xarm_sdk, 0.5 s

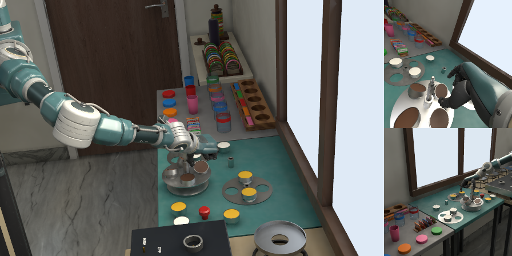R 567 -279 906, 6 39 -92, 96 22 15, 39, tips 15 10 124, 15 84 126, 6 44 74, -10 40 66, -22 39 60. Base. Camera 125 -1631 1745, 26 85 -46, 94 -34 -9
arm.set_servo_cartesian([567.3, -279.2, 906.0, 170.6, -21.4, 106.1])
arm.set_gripper_position(343)
arm.move_thumb(14.6, 9.9, 124.1)
arm.move_index(14.9, 83.8, 125.5)
arm.move_middle(6.3, 43.5, 74.1)
arm.move_ring(-10.0, 40.4, 65.9)
arm.move_little(-21.7, 38.7, 59.6)
base.move(0.0, 0.0, 0.0)

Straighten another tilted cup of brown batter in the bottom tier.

arm.set_servo_cartesian([567.5, -276.0, 892.5, 170.2, -21.6, 106.3])
arm.set_gripper_position(344)
arm.move_thumb(14.6, 9.4, 124.1)
arm.move_index(14.9, 84.2, 125.6)
arm.move_middle(6.3, 43.6, 73.6)
arm.move_ring(-10.0, 40.4, 65.1)
arm.move_little(-21.5, 38.8, 59.7)
base.move(-0.1, 0.1, 0.0)
